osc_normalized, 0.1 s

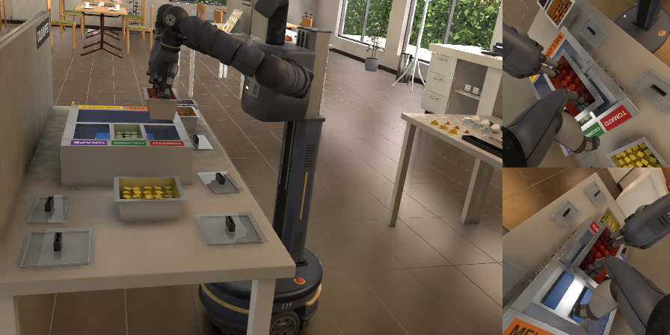R 499 91 229, 12 -37 -92, 16 92 -35, 58, tips 15 10 124, 23 84 125, 6 83 125, -10 40 66, -21 39 60. L 531 288 235, 24 47 -85, 8 86 50, 58, tips 15 -9 124, 24 -83 125, 6 -83 125, -9 -40 66, -21 -39 59. Base. Camera 907 1735 576, -40 -85 -34, -92 39 9

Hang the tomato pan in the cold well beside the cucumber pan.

[-0.004, 0.057, -0.050, 0.000, 0.000, 0.000, 0.09, 0.000, 0.000, 0.000, 0.000, 0.000, 0.000, -0.002, 0.006, 0.002, 0.000, 0.000, 0.000, 0.000, 0.000, 0.000, -0.005, 0.058, -0.048, 0.000, 0.000, 0.000, 0.10, 0.000, 0.000, 0.000, -0.004, -0.008, -0.002, 0.000, -0.007, 0.001, 0.000, 0.000, 0.000, 0.000, 0.000, 0.000, 0.000, 0.000, 0.000]
